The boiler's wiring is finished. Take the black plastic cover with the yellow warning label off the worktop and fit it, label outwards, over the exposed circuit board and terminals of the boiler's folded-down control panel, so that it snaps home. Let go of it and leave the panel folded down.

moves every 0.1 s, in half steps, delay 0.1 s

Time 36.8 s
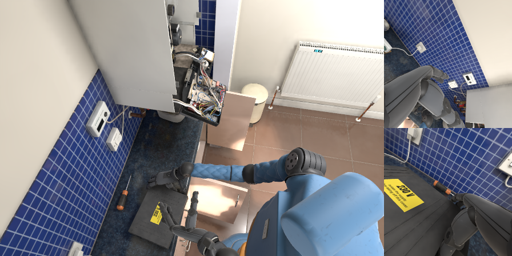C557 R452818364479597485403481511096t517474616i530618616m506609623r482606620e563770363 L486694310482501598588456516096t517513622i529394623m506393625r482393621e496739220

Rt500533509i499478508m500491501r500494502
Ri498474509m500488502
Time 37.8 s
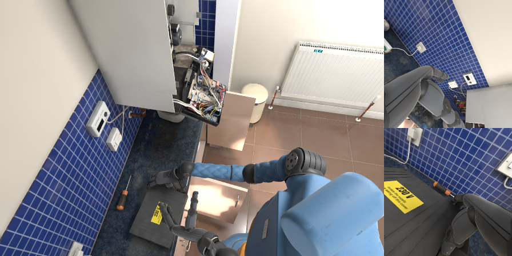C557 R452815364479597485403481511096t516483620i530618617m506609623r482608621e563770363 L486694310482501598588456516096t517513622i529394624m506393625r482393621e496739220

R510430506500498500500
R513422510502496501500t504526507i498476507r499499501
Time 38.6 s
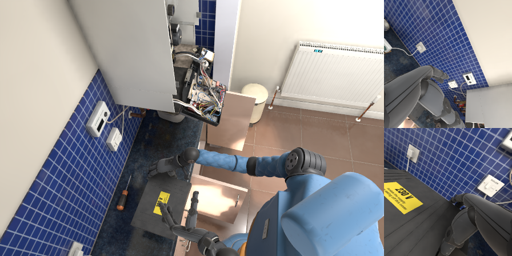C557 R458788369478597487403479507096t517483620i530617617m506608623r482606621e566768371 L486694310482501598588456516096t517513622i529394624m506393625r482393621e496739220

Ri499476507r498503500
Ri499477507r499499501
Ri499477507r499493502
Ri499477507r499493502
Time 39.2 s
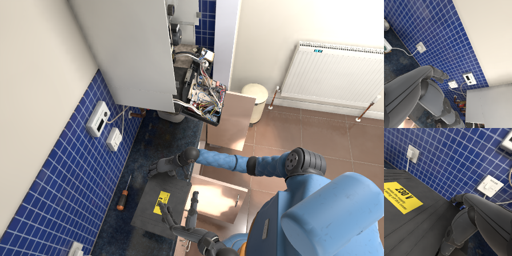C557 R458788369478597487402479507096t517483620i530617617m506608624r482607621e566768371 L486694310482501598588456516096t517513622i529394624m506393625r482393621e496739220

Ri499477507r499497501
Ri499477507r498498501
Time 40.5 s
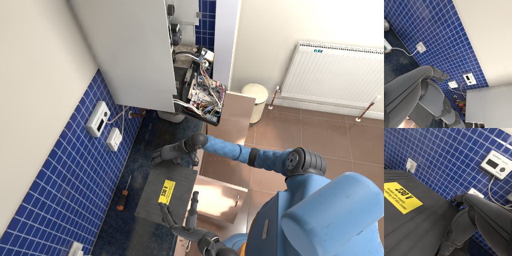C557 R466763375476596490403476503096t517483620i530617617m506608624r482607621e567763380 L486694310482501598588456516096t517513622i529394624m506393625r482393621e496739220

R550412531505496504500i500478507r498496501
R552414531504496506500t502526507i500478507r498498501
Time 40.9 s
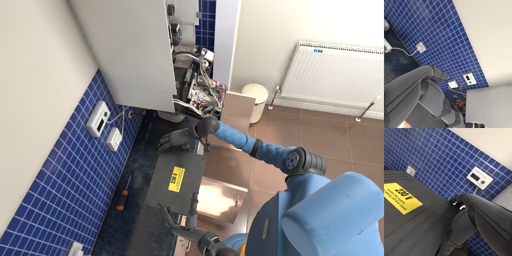C557 R477744383471596494404471498096t517481620i530617617m506609624r482607621e570758388 L486694310482501598588456516096t517513622i529394624m506393625r482393621e496739220

R553416534507496505500i500479507r498494502
R554420537506498507500i500479507r498494502
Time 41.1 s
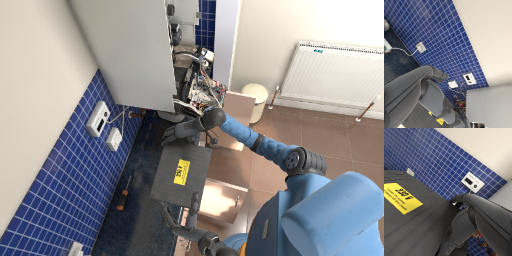C557 R482735387470595496405470496096t517482620i530617617m506609624r482607621e571754393 L486694310482501598588456516096t517513622i529394624m506393625r482393621e496739220

R555422541504498506500i500479507r498495501e508468533
R554424547504496506500i500479507r498495501e507466531
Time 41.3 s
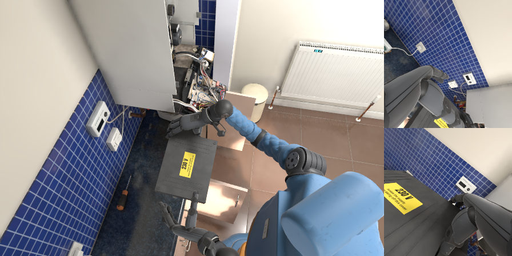C557 R488727392467594498406467494096t517482620i530617617m506609624r482607621e573751397 L486694310482501598588456516096t517513622i529394624m506393625r482393621e496739220

R551428555504496506500i500479507r498495501e510464530
R548434562502498505500i500479507r498498501e512464529
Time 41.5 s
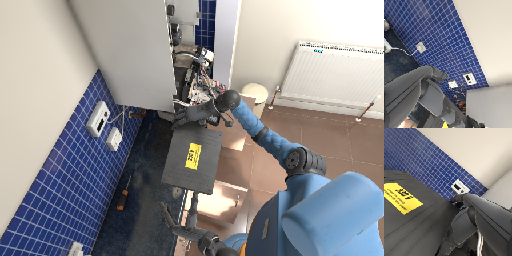C557 R494719398465594500407465492096t517482620i530617617m506609624r482606621e574747401 L486694310482501598588456516096t517513622i529394624m506393625r482393621e496739220

R546440568502498505500i500479507r497499501e512466529
R541448576500498504500t503525507i500479507r497498501e511466526
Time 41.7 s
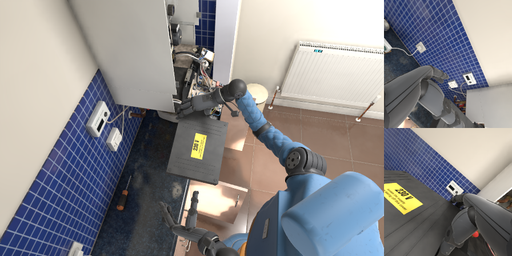C557 R499712405463593500408463491096t517482620i530617617m506609624r482607621e576743404 L486694310482501598588456516096t517513622i529394623m506393625r482393621e496739220

R536456583500496506500i500479507r498493502
R532462588500496506500i500479507r498493502
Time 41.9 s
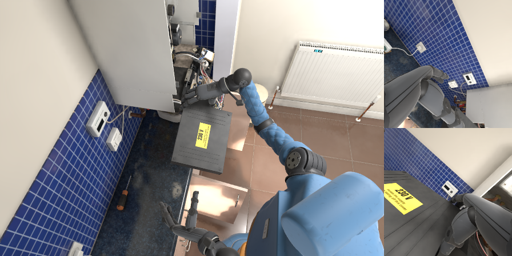C557 R503707415461592500409461489096t517482620i530617617m506609624r482608621e577740407 L486694310482501598588456516096t517513622i529394624m506393625r482393621e496739220

R528472591500498506500i500480507r498494502
R528478593497500507500i500480506r498495501
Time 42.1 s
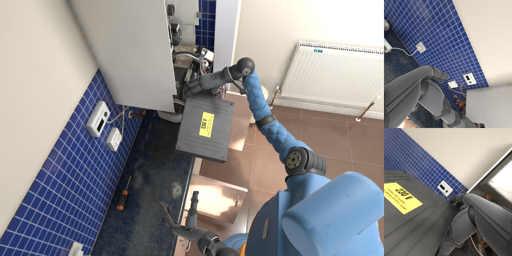C557 R506704425458591500410458488096t517481620i530617617m506609624r482606621e578736409 L486694310482501598588456516096t517513622i529394624m506393625r482393621e496739220

R525484594497500507500i500480506r497495501
R522494595497500507500i500480506r497495501
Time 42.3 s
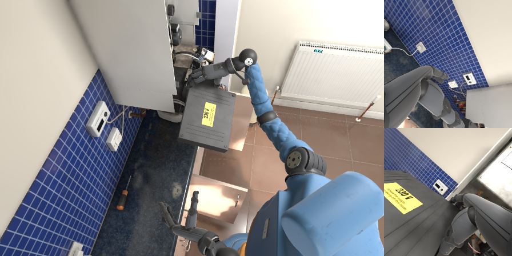C557 R508702436455589498411455488096t517481620i530617617m506609624r482606621e580733411 L486694310482501598588456516096t517513622i529394624m506393625r482393621e496739220

R522500597497500507500t502525507i501480507r497499501
R522506595497502507500i501480507r497499501
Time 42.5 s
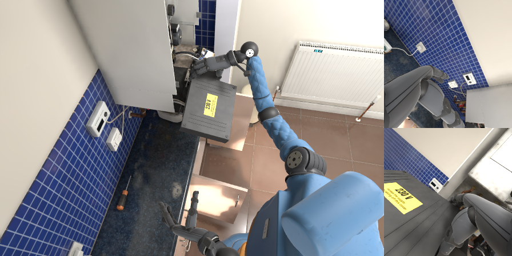C557 R510702447453588497413453488096t517481620i530617617m506609624r482606621e581729413 L486694310482501598588456516096t517513622i529394624m506393625r482393621e496739220

R522514595499504508500i501480507r497496501
R521520588499504508500i501480506m500487501r498492502
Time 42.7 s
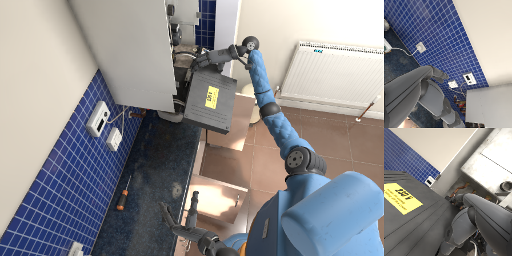C557 R512703458450586497414450489096t517482620i530617617m506609624r482608621e582725415 L486694310482501598588456516096t517513622i529394624m506393625r482393621e496739220

R518520574497504507500i501480506r497493502
R517520561498506506500i501481506r497496501
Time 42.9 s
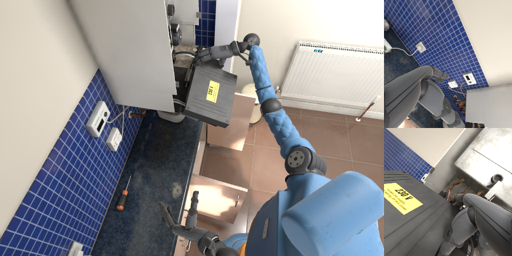C557 R514706468447585496416447490096t517482620i530616617m506609624r482606621e582720416 L486694310482501598588456516096t517513622i529394624m506393625r482393621e496739220

R515520549499506504500i501481506r497497501
R513514537499504502500i501481506r497496501
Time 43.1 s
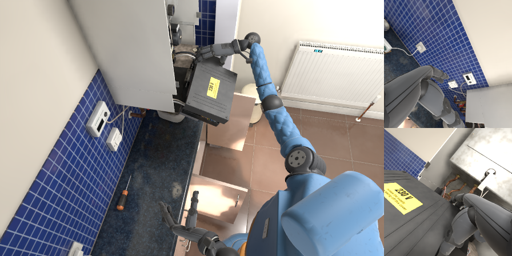C557 R516709475445583497417445492096t517482620i530616617m506609624r482606621e582716417 L486694310482501598588456516096t517513622i529394623m506393625r482393621e496739220

R509510525i501481506r497496501
R508506512500502500500i501481506r497496501
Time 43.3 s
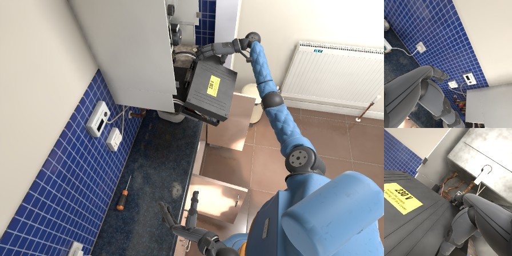C557 R517710480444583497418444493096t517482620i530617617m506609624r482606621e582712418 L486694310482501598588456516096t517513622i529394624m506393625r482393621e496739220

Ri501481506r497497501
R504496495500502500500i501481506r497497501
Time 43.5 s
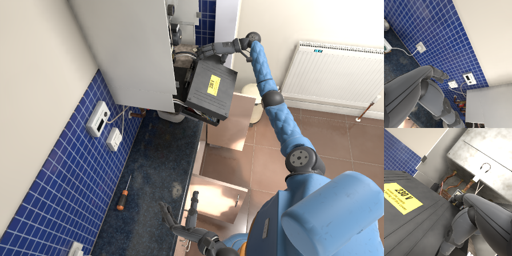C557 R517712481444583498418444493096t517482620i530617617m506609624r482606621e582710418 L486694310482501598588456516096t517513622i529394624m506393625r482393621e496739220

R502494494i501481506r497497501
Ri501481506r497496502
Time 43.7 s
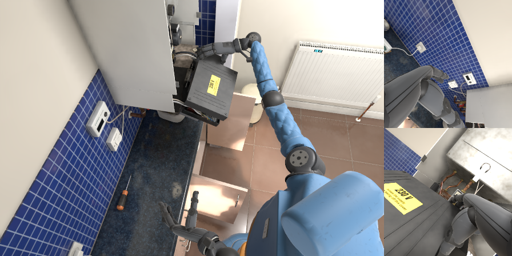C557 R517711481444583498418444493096t517482620i530617617m506609624r482607621e582711418 L486694310482501598588456516096t517513622i529394624m506393625r482393621e496739220

R500498494i501481506r497496502
R500506494497500501500i501481506r497493502
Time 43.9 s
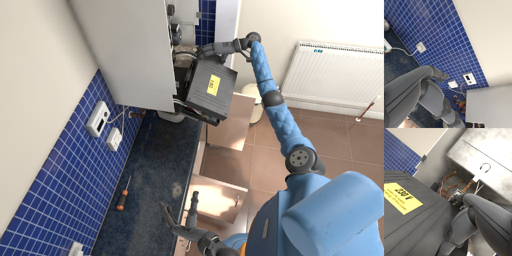C557 R517711481444583499418444493096t517482620i530617617m506609624r482607621e582711418 L486694310482501598588456516096t517513622i529394624m506393625r482393621e496739220

R498512493i501482506r497492502
R494518493496500500500i501482506r497493502
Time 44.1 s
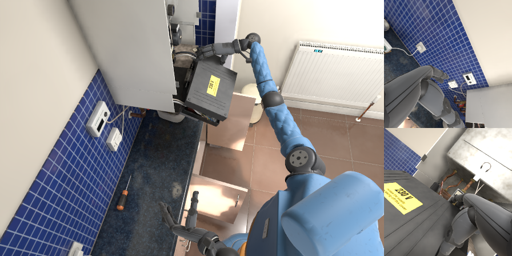C557 R517713481443582498418443494096t517482620i530616617m506609624r482606621e582711418 L486694310482501598588456516096t517513622i529394624m506393625r482393621e496739220

R491522494i501482506r497494502
R491522494i501482506r497494502
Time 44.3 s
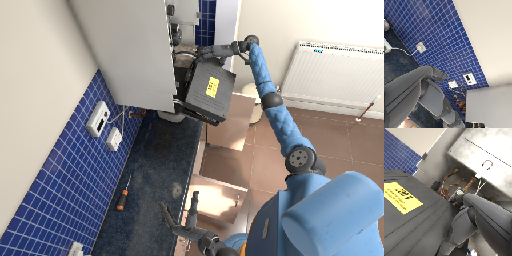C557 R516716481443582497418443494096t517482620i530616617m506609624r482606621e581713418 L486694310482501598588456516096t517513622i529394624m506393625r482393621e496739220

R493522497i502482506r497494502
R492522499499500502500i502482506r497494502
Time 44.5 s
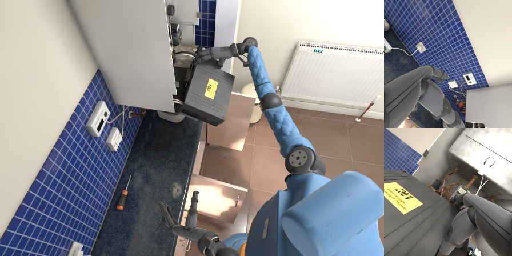C557 R514719481443582497418443494096t517482620i530616617m506609624r482606621e581714418 L486694310482501598588456516096t517513622i529394624m506393625r482393621e496739220

R494520500i502482506r496493502
R496518500499500502500i502482506r496493502
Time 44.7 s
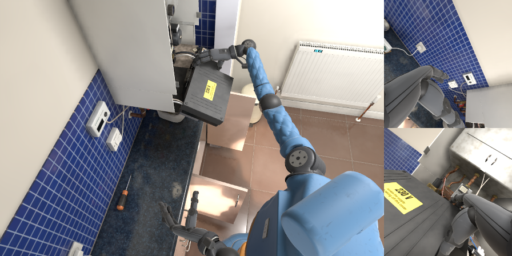C557 R513722482443582497418443494096t517482620i530617617m506608624r482606621e580714417 L486694310482501598588456516096t517513622i529394624m506393625r482393621e496739220

R496516500499500502500t502524506i502482506r496494501
R496514500499500502500i502482506r496495501
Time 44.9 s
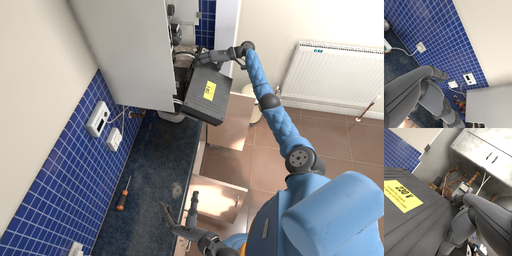C557 R512724482442581497419442494096t518482620i530617617m506608624r482606622e579714417 L486694310482501598588456516096t517513622i529394624m506393625r482393621e496739220

R497510501501502503500t501523506i502482506m500487501r496495501
R498508499t500522506i502482506r496499501
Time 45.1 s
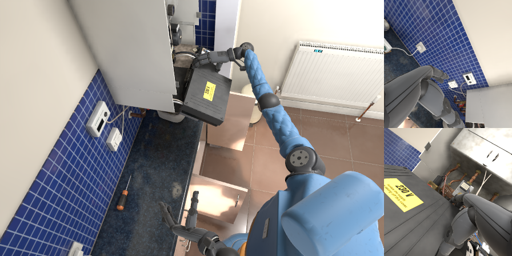C557 R511726483442581496419441494096t519484620i530616617m506607624r482604622e578713417 L486694310482501598588456516096t517513622i529394624m506393625r482393621e496739220

R499508497i502482506r496499501
R496510499i502482506r496496501
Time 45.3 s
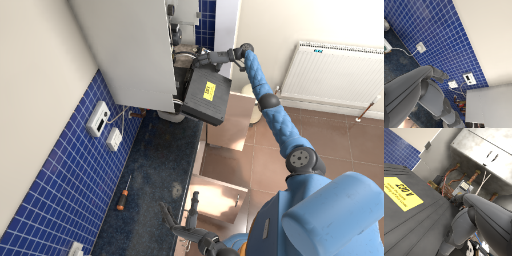C557 R512726483441581497420441495096t518483620i530616617m506608624r482605622e578713417 L486694309482501598588456516096t517513622i529394624m506393625r482393621e496739220

R494508498500500500500i502482506r496494501
R495508496t500523506i502482506r496494501
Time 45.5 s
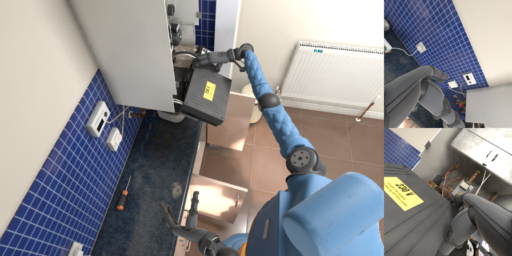C557 R512726483441580497420441495096t518482620i530616617m506608624r482605622e578712417 L486694310482501598588456516096t517513622i529394624m506393625r482393621e496739220

Ri502482506r496497501
Ri503482506r496499500
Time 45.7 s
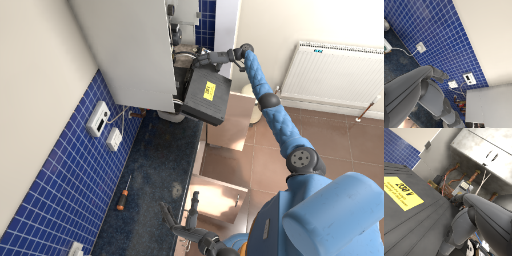C557 R511727483441580497420440495096t518483620i530616617m506608624r482604622e578712417 L486694310482501598588456516096t517513622i529394624m506393625r482393621e496739220

Rt499523506i503482506r496498501
R501496496500500500500t499522506i503482506r496497501
Ri503482506r496496501
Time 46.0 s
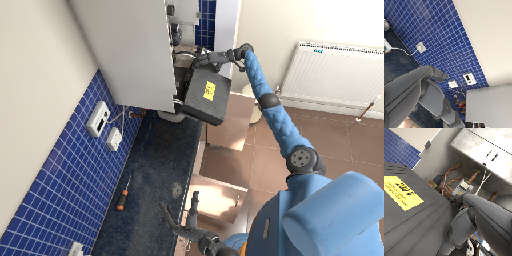C557 R511727483440580497420440495096t518483620i530616617m506608624r482605622e578712417 L486694310482501598588456516096t517513622i529394624m506393625r482393621e496739220

Ri503482506r496495501
Rt499523506i503483506r496496501
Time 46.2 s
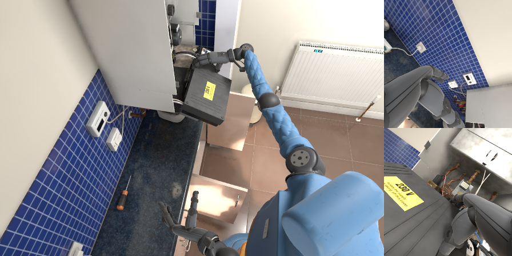C557 R511727483440580497420440495096t517481620i530616617m506608624r482604622e578712418 L486694310482501598588456516096t517513622i529394623m506393625r482393621e496739220

R502496494500500500500i503483506r495499501
Ri503483506r495499500
Rt499521505i503482506m500487501r496495501
Ri503482506r496494501
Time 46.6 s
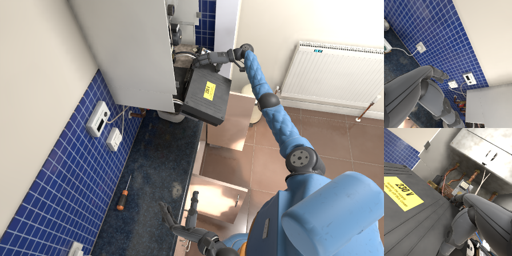C557 R511727483440580496420440495096t517485621i530616617m506607624r482604622e578712417 L486694310482501598588456516096t517513622i529394624m506393625r482393621e496739220

Rt499520505i503482506r495497501
Rt500510503i502491504m500493501r498499500
Rt500499500i500501500m500501500r500501500
Rt500499499i500501499m500501499r500501500
Rt500499499i500501499m500502499r500502499
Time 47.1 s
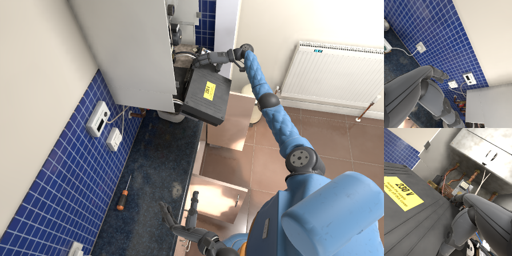C557 R511727483440580496420440495096t517482620i530618617m506609624r482605622e578712417 L486694310482501598588456516096t517513622i529394624m506393625r482393621e496739220

Rt500499499i500501498m500502498r500502499
Rt500498498i500502498m500503498r500503499
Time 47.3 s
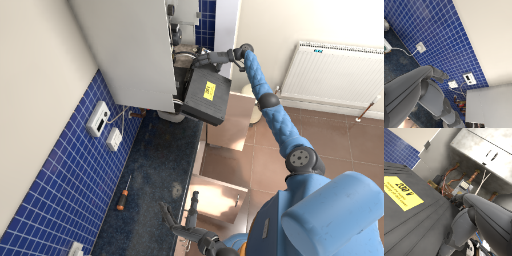C557 R511727483440580497420440495096t518482619i530618616m506610623r482606621e578712417 L486694310482501598588456516096t517513622i529394624m506393625r482393621e496739220

Rt499489495i501508494m500511493r499509495
Rt499489495m500511493r499513492
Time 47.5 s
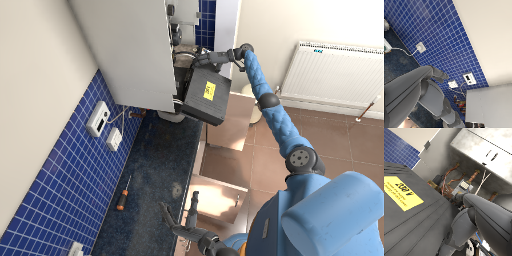C557 R511727483440580497420440495096t518481618i531620614m506612621r482608620e578712418 L486694310482501598588456516096t517513622i529394624m506393625r482393621e496739220

Ri500504497r499511493
Ri500499501r499507495
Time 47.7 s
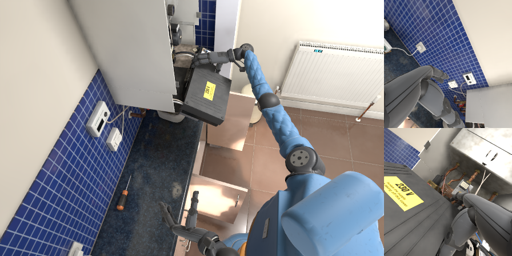C557 R511727484440580497420440495096t517472615i531626610m506620616r481617615e578712418 L486694310482501598588456516096t517513622i529394624m506393625r482393621e496739220

R503494493i500497502
R506488491502500501500i500496503m500501500
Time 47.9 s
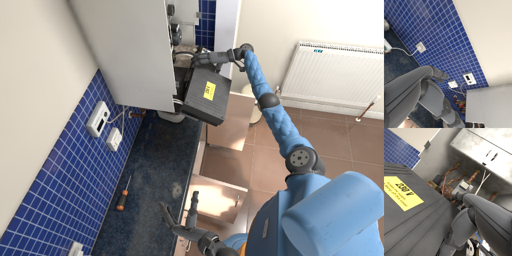C557 R511727483440580497420440495096t516471614i531625611m506622615r481621612e578712418 L486694310482501598588456516096t517513622i529394623m506393625r482393621e496739220

R511480489
R519468486501500498500
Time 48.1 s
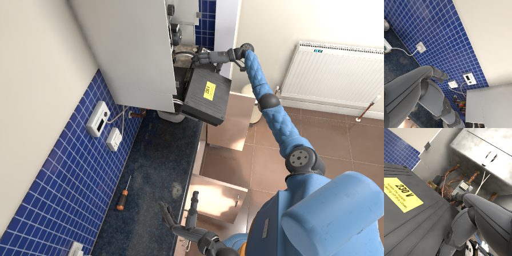C557 R512725483440580497420440495096t516470614i531622613m506622615r480622611e578713417 L486694310482501598588456516096t517513622i529394624m506393625r482393621e496739220

R530456480
R539450472
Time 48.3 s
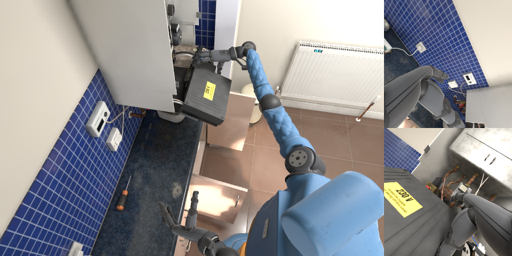C557 R514722482441581497419441495096t516470614i531621614m506623615r480622611e580715417 L486694310482501598588456516096t517513622i529394624m506393625r482393621e496739220

R548450461
R557450449
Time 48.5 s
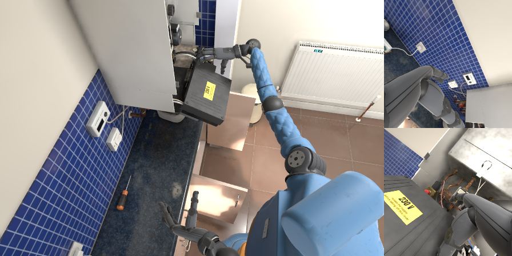C557 R519716479441581498419441495096t516470614i531621614m506623615r480622611e583718417 L486694310482501598588456516096t517513622i529394624m506393625r482393621e496739220

R562456441
R564464435
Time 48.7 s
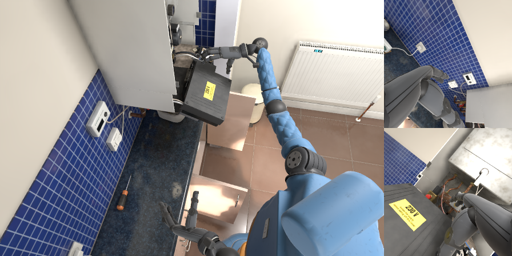C557 R525711473441581498419441495096t516470614i531621614m506623615r480622611e588723416 L486694310482501598588456516096t517513622i529394624m506393625r482393621e496739220

R560472436
R551480443
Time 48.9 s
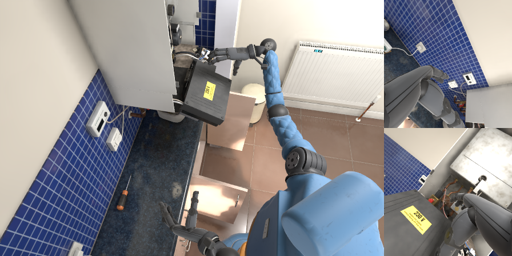C557 R532708467441581498420441495096t516470614i531621614m506623615r480622611e590728414 L486694310482501598588456516096t517513622i529394624m506393625r482393621e496739220

R539488455
R530492467e518516492
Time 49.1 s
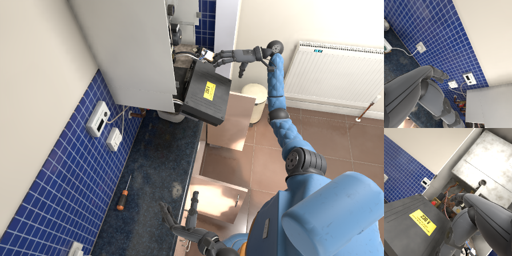C557 R538706461441581498420441495096t516470614i531621614m506623615r480622611e592732412 L486694310482501598588456516096t517513622i529394624m506393625r482393621e496739220

R519494480e521508495
R509494488e512502498
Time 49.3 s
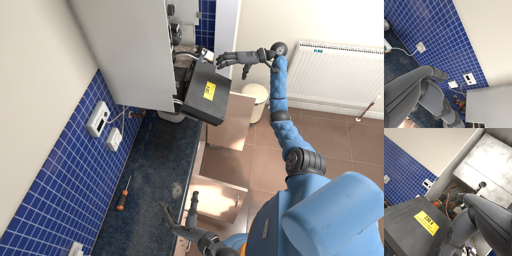C557 R540706458441581498419441495096t516470614i531621614m506623615r480622611e594734411 L486694310482501598588456516096t517513622i529394624m506393625r482393621e496739220

hold
hold
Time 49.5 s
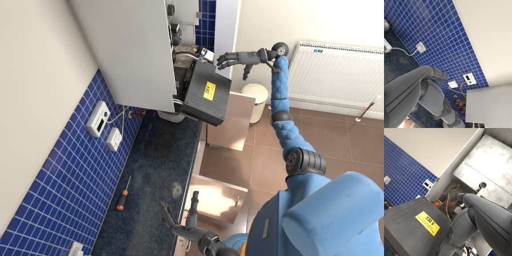C557 R541706458441581497420441495096t516470614i531621614m506623615r480622611e595735411 L486694310482501598588456516096t517513622i529394624m506393625r482393621e496739220

hold
hold
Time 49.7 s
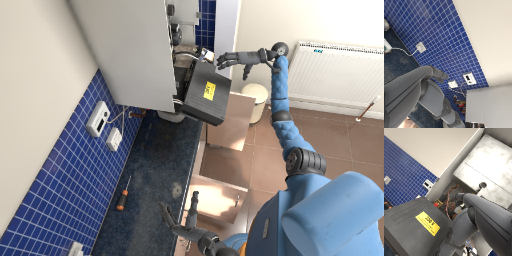C557 R541706458441581497419441495096t516470614i531621614m506623615r480622611e595735411 L486694310482501598588456516096t517513622i529394624m506393625r482393621e496739220

hold
hold
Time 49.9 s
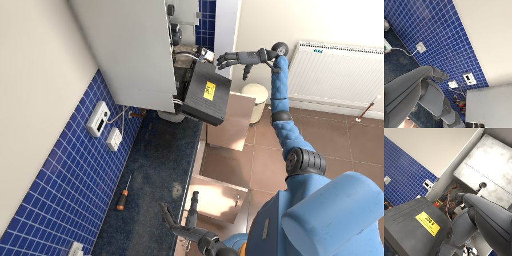C557 R541706458441581497419441495096t516470614i531621614m506623615r480622611e595735411 L486694310482501598588456516096t517513622i529394624m506393625r482393621e496739220

R501496496
hold
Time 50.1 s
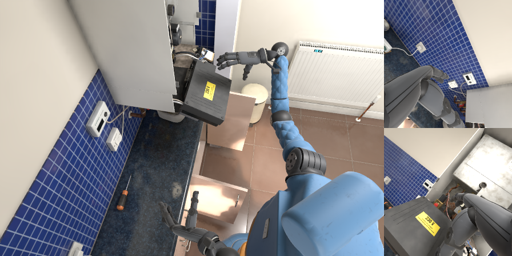C557 R541706458441581497420441495096t516470614i531621614m506623615r480622611e595735411 L486694310482501598588456516096t517513622i529394624m506393625r482393621e496739220

hold
hold
